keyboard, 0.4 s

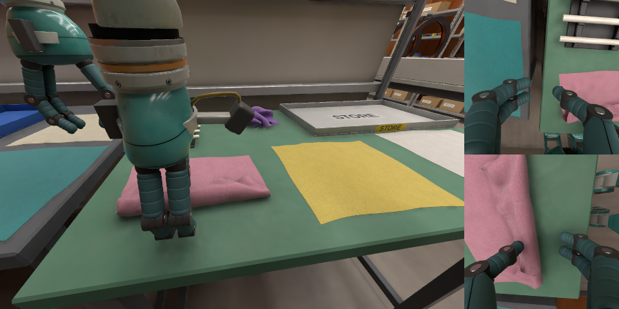R -66 166 156, -2 99 10, 14 10 -99, 50, tips 0 -34 145, 12 33 146, -12 33 146. L -249 100 276, 1 100 -2, 99 -1 16, 30, tips 0 24 146, 12 -23 147, -12 -23 146. Base. Head -9 31. Camera 201, 0 52 85, 100 0 0

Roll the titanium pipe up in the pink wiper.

R> d2 r1 s8 k2 thumb 0 0 1
